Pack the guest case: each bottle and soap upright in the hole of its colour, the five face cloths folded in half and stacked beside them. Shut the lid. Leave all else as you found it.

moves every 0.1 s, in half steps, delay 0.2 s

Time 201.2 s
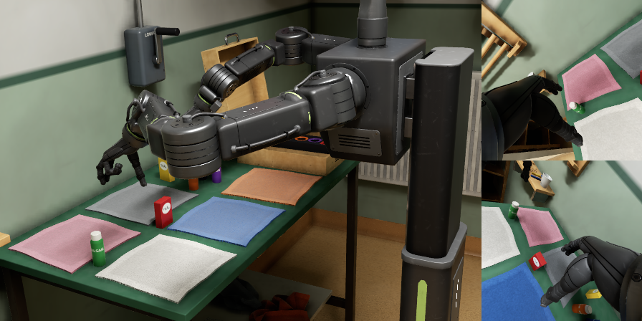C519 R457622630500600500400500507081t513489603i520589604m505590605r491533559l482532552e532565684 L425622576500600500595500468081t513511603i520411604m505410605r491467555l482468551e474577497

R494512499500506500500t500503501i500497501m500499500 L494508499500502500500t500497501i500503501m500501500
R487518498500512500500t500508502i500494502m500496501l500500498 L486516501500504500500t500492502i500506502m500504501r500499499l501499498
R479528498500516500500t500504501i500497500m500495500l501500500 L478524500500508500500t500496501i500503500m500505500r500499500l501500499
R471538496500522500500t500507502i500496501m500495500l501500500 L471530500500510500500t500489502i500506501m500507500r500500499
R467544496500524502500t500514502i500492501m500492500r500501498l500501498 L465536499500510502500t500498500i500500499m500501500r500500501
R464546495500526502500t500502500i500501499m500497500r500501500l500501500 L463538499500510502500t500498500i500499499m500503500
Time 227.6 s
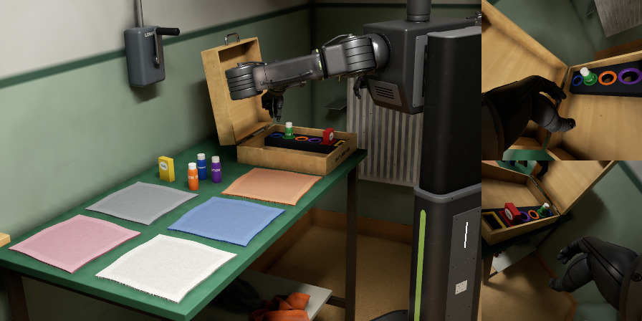C519 R610634807500600500403500525038t513514605i520564606m505565606r491534555l482533550e700571776 L520638755500600500526500403040t512487605i520434606m505434606r491466555l482467550e496586663

L435500389500492500500t500501500
L430502394500492500500
L425504399498492500500
L418506404498490500500
L413506409498490500500m500499500
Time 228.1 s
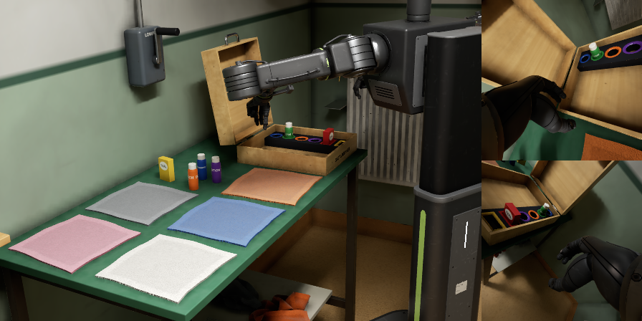C519 R609634807500600500403500525038t513514605i520564606m505565606r491534555l482533550e699571776 L506638733500600501532501405043t512488605i520433606m505433606r491466555l482467550e496579638

L407508414500490500500
L402510420500490500500
L401512424500490500500
L400512426500490500500
L409510434500490500500
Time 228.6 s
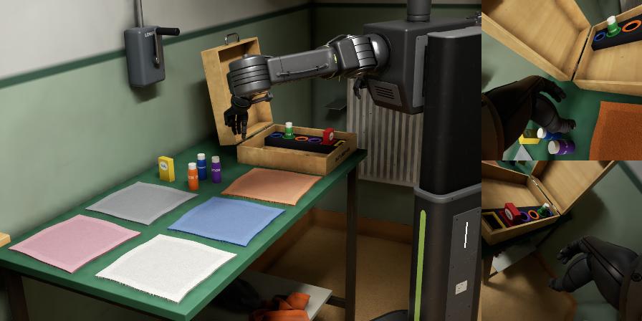C519 R609634807500600500403500525038t513514605i520564606m505565606r491534555l482533550e699571776 L485640714500600500539500408043t512488605i520433606m505432606r491466555l482467550e501573622

L424508444
L445506460498494502500
L464502473
L481500485
L492500491500498500500
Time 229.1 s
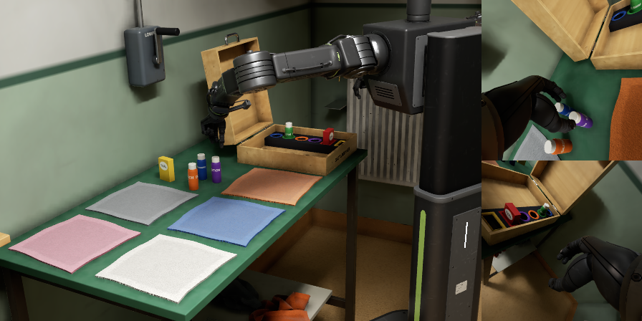C519 R609634807500600500403500525038t513514605i520564606m505565606r491534555l482533550e699571776 L472642705500600500543500410043t512488605i520433606m505432606r491466555l482467550e504570618

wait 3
L502498500
hold
L504498501
L505498503
hold
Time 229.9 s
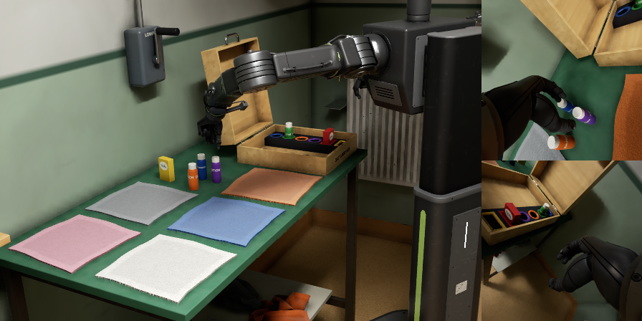C519 R609634807500600500403500525038t513514605i520564606m505565606r491534555l482533550e699571776 L471642704500600500543500410043t512488605i520433606m505432606r491466555l482467550e504570618

hold
hold
hold
L502502498
L502506498m500501500
L502516498
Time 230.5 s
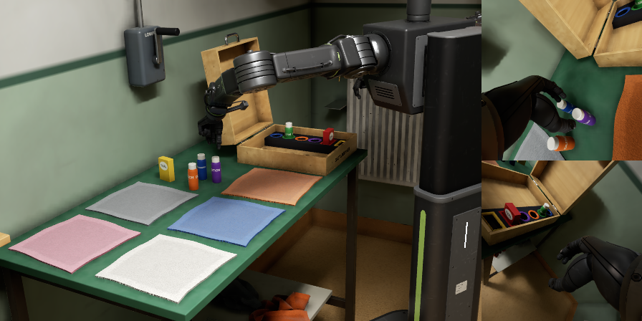C519 R609634807500600500403500525038t513514605i520564606m505565606r491534555l482533550e699571776 L471642705500600500543500410043t512488605i520433606m505432606r491466555l482467550e504570618

L502526500t500499500i500501500
L502538500m500501500
L502546500
L502546500m500501500
L502540500
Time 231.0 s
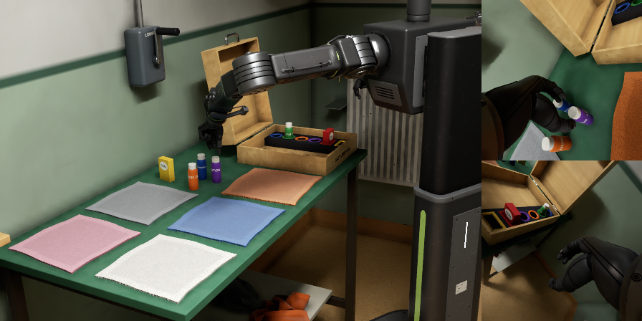C519 R609634807500600500403500525038t513514605i520564606m505565606r491534555l482533550e699571776 L471648705500600500543500410042t512488605i520434606m505433606r491466555l482467550e503572620

L502530500
L502518500
L502510500
hold
hold
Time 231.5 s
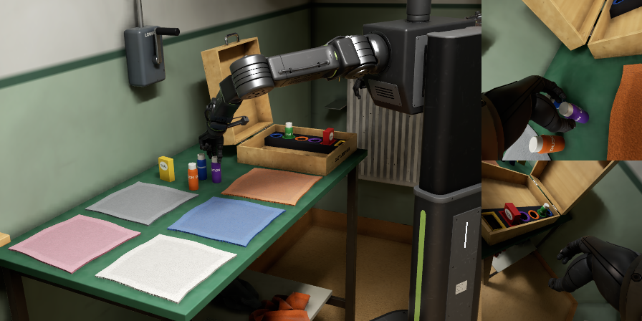C519 R609634807500600500403500525038t513514605i520564606m505565606r491534555l482533550e699571776 L471654705500600500543500410041t512488605i520434606m505434606r491466555l482467550e502574622

hold
Lt500497500i500504500m500503500
Lt500495500i500506500m500506500
Li500506500
Lt500495500i500507500m500506500
Lt500495500i500507500m500506500
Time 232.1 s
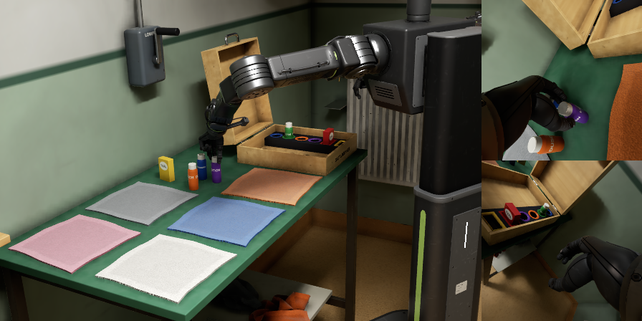C519 R609634807500600500403500525038t513514605i520564606m505565606r491534555l482533550e699571776 L471655705500600500543500410031t513483605i520440606m505439606r491466555l482467550e502574622

Lt500495500i500507500m500506500
Lt500494500i500507500m500506500
Lt500494500i500507500m500506500
Lt500499499i500502499m500504499
Lt501493498i499504498
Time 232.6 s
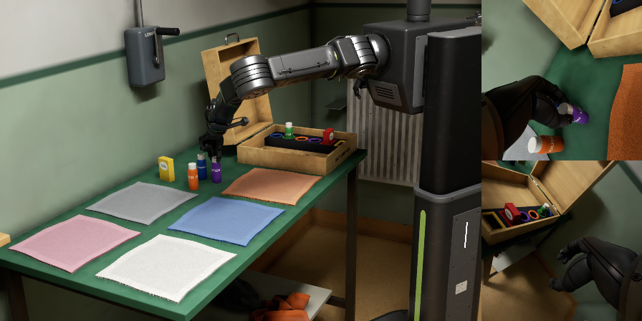C519 R609634807500600500403500525038t513514605i520564606m505565606r491534555l482533550e699571776 L471655705500600500543500410019t512479605i520448606m505446606r491466555l482467550e502574622

Lt501486496i499506497m500504497r500500498l501499498
Lt502481495i499508497m499506497
Lt501483495r500500497
Lm499507497l500500498
Li498509497r500500498
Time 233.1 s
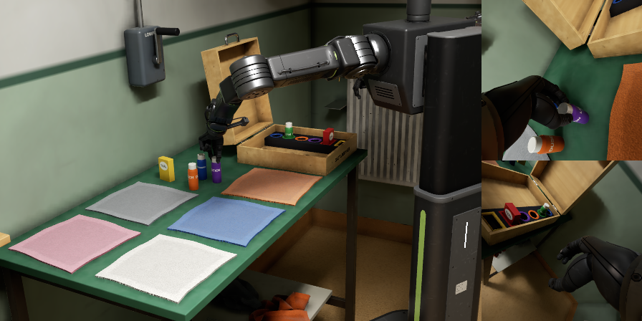C519 R609634807500600500403500525038t513514605i520564606m505565606r491534555l482533550e699571776 L471655705500600500543500410017t513477604i520449605m505447605r491466553l482466548e502574622

Lr500500498l500500498
hold
Lr500500498l500499498
hold
L502494500r500500498l500499498
L502486500
L502470498
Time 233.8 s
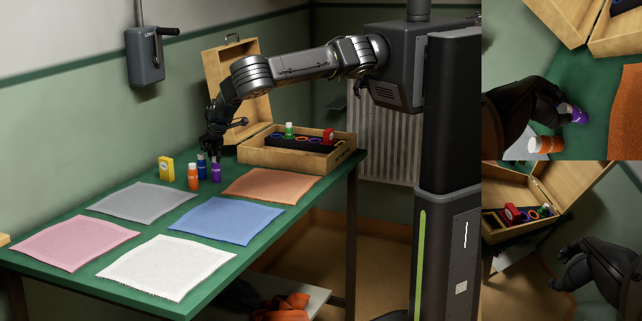C519 R609634807500600500403500525038t513514605i520564606m505565606r491534555l482533550e699571776 L471654705500600500543500410017t512477604i520449605m504447605r492466549l482465544e502574622

L504450497r500499498l500499499
L504426497
L502402498
L509388504500502500500
Re498500502 L521386512500504500500r500499499e512488479
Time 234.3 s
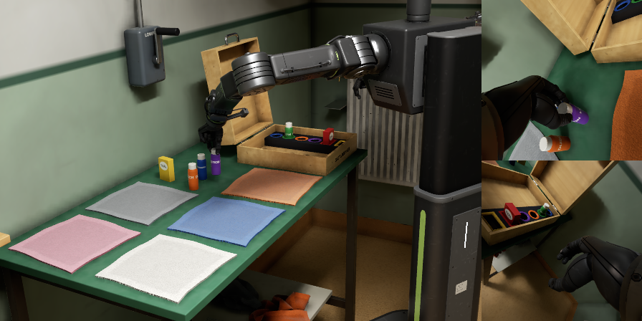C519 R609634807500600500403500525038t513514605i520564606m505565606r491534555l482533550e699571776 L471641705500600500544500410017t512477604i520449605m504447605r492465547l481464543e503571618

L542402528500506500500
L566432546500510500500
L586460560500514500500
L597480568500516500500
L602490571500516500500e474518552
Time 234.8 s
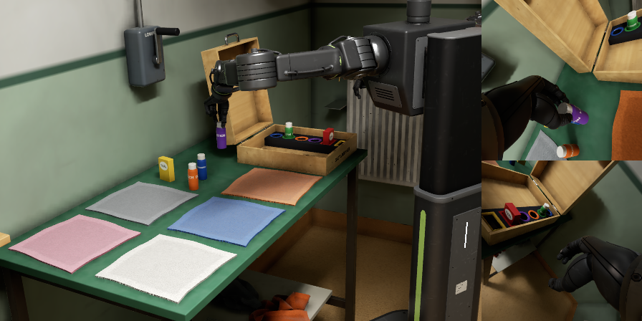C519 R609634807500600500403500525038t513514605i520564606m505565606r491534555l482533550e699571776 L482626713500600500538500407017t512477604i520449605m504447605r492464547l481464543e504570617

L602494571502516500500e469520561
L602496571502516500500e469518571
L602496573502516500500
L600496574500516500500
L601498576500514500500
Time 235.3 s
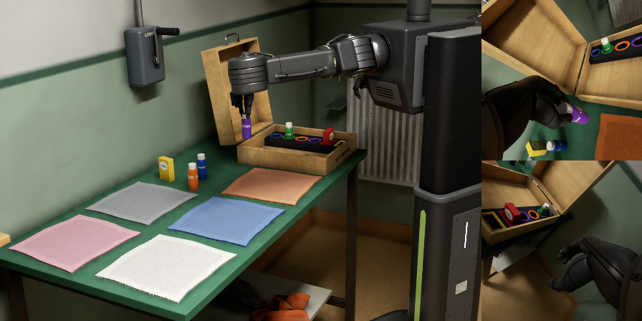C519 R609634807500600500403500525038t513514605i520564606m505565606r491534555l482533550e699570776 L501625727500600500528500404017t512477604i520449605m504447605r492464547l481464543e498574630

L599498576500514500500
L597498576502514500500
L597498578502514500500
L597500578500514498500
L596500581500512498500e508524623
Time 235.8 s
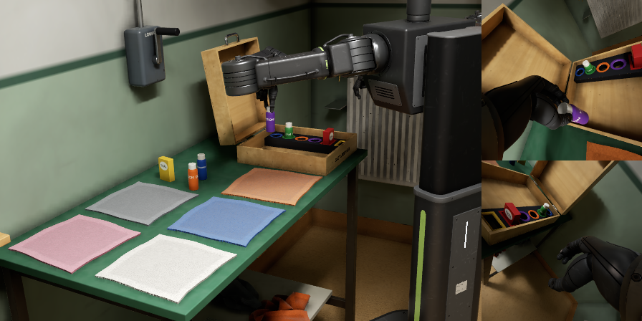C519 R609634807500600500403500525038t513514605i520564606m505565606r491534555l482533550e699570776 L521625743500600500518500402017t512477604i520449605m504447605r492464547l481464543e494580651

L596500581500512500500e514516622
L594500581502512500500
L595500579502512500500
L593502579502512500500
L593502579502512500500
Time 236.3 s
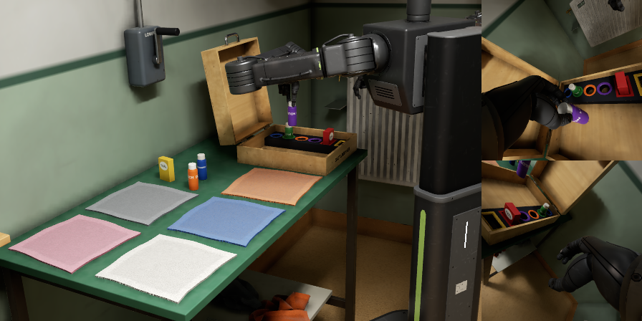C519 R610634807500600500403500525038t513514605i520564606m505565606r491534555l482533550e699570776 L540625760500600499510499400017t512477604i520449605m504447605r492464547l481464543e498584676

L586518573502512500500
L573546561502510500500
L551568543e539534551
L527578523502504500500
L509568506
